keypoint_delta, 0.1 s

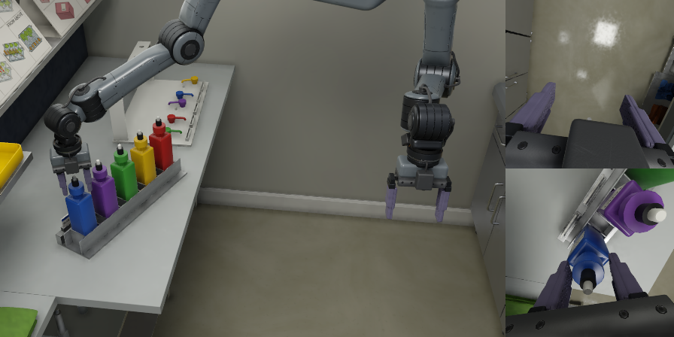R -457 987 1236, 0 100 1, 95 0 30, 52. L 351 823 954, -1 99 -17, -100 0 7, 94. Base. Camera 1183, 1 60 80, 100 -1 0

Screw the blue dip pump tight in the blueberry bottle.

R499500501518500469483500527 L500500500 B500500500
